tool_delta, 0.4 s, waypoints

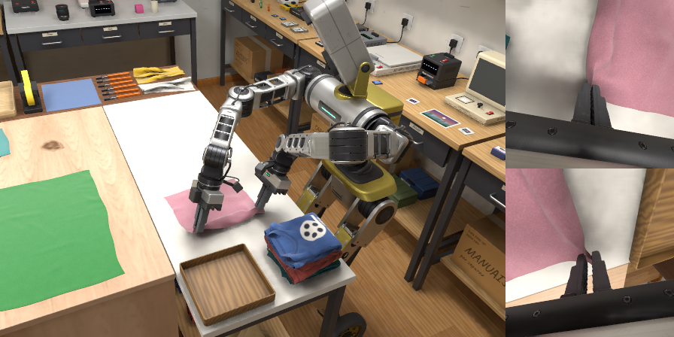R -107 861 906, -20 92 -34, 50 -20 -84, 9. L 68 870 1021, -34 92 -21, -52 0 86, 2. Base. Camera 1767, 3 58 81, 100 -5 0

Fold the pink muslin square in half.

R502508505499500500497 L500498500500500499498 B500500500
